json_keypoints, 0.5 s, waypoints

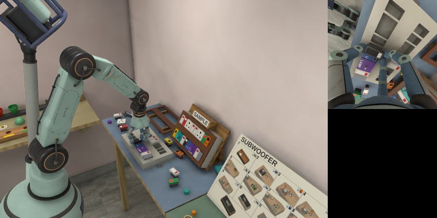R 379 145 871, 1 7 -100, 99 11 2, 31, tips 0 -49 147, 9 7 147, -8 7 147. Base. Camera 60 -991 1735, 31 80 -51, 93 -38 -2
{"arm": {"points": [377.9, 136.1, 990.6, 353.9, 142.0, 870.5, 404.6, 147.3, 871.4], "thumb": [0.0, -48.7, 147.0], "index": [9.0, 6.7, 147.5], "middle": [-8.1, 6.9, 147.2]}, "base": [0.0, 0.0, 0.000]}

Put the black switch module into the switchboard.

{"arm": {"points": [377.8, 135.3, 980.3, 360.2, 141.9, 860.3, 397.8, 145.8, 860.9], "thumb": [0.0, -41.2, 145.0], "index": [8.0, 0.7, 145.3], "middle": [-11.0, 0.0, 146.0]}, "base": [-0.1, -0.1, 0.000]}
